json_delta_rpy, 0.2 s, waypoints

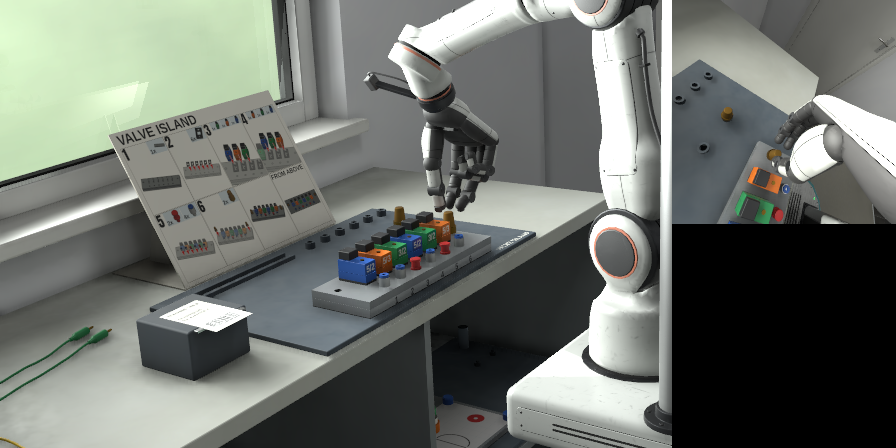R 509 -187 98, 2 18 -98, -7 -98 -18, 23, tips 21 44 176, 33 89 178, 8 89 178, -14 57 94, -30 55 84. Base. Camera -564 1422 656, 61 -74 -29, -78 -62 -8

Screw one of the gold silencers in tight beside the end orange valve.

{"arm": {"position": {"x": -1.0, "y": 0.8, "z": 1.0}, "rotation": {"roll": -1.8, "pitch": -4.8, "yaw": 21.1}, "thumb": {"thumb_x": 0.0, "thumb_y": 0.2, "thumb_z": 0.0}, "index": {"index_x": 0.0, "index_y": 0.5, "index_z": 0.1}, "middle": {"middle_x": 0.0, "middle_y": 0.5, "middle_z": 0.0}, "ring": {"ring_x": -0.1, "ring_y": 0.2, "ring_z": 0.0}, "little": {"little_x": -0.4, "little_y": 0.5, "little_z": -0.1}}}
